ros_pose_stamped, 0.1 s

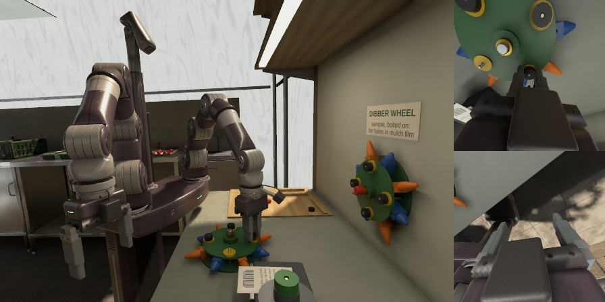R 230 -402 147, 1 0 -100, 0 -100 0, 94. L 424 -72 57, 0 0 -100, 39 92 0, 24. Base. Camera 634 -662 403, -43 89 -15, 90 43 -4
right_pose: {position: {x: 0.2300, y: -0.4020, z: 0.1468}, orientation: {x: 1.000, y: 0.001, z: 0.003, w: 0.002}}
right_gripper: {position: 0.0940}
left_pose: {position: {x: 0.4238, y: -0.0724, z: 0.0567}, orientation: {x: -0.199, y: -0.980, z: -0.001, w: 0.002}}
left_gripper: {position: 0.0241}
base: {forward: 0.0000, left: 0.0000, turn_left: 0.000}

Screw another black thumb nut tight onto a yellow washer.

right_pose: {position: {x: 0.2297, y: -0.4022, z: 0.1467}, orientation: {x: 1.000, y: 0.001, z: 0.003, w: 0.002}}
left_pose: {position: {x: 0.4234, y: -0.0725, z: 0.0569}, orientation: {x: -0.145, y: -0.989, z: -0.001, w: 0.002}}
left_gripper: {position: 0.0000}
base: {forward: 0.0000, left: -0.0001, turn_left: 0.000}
